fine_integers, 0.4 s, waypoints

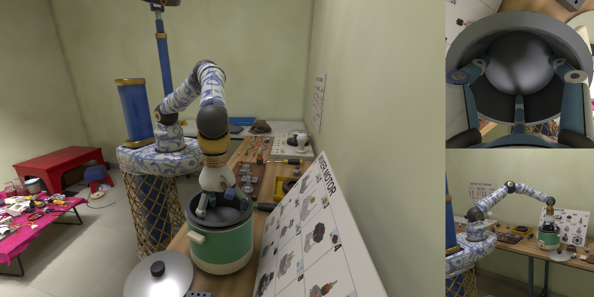R 535 -302 127, 0 1 -100, -93 -36 0, 109, tips 0 -63 149, 54 31 151, -53 30 151. Base. Camera 787 -667 467, -50 80 -33, 85 52 -5
53492,-30178,12657,-25830,17789,30,10858,0,-6347,14854,5389,3116,15078,-5327,3003,15107,0,0,0

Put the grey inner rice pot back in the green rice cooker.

53506,-30176,12633,-25829,17788,29,9640,0,-5026,14651,4895,2826,14636,-4937,2836,14691,-1,-8,-1
